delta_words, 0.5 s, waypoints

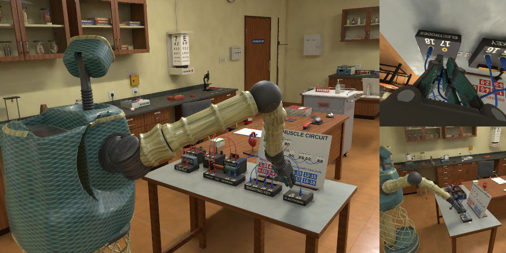R 487 707 1595, 47 80 37, -61 -1 79, 10. Base. Camera 817, -1 24 97, 100 4 0

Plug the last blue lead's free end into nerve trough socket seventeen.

R right 3 down 30 near 1 tipaway 0 close 10 B500500500
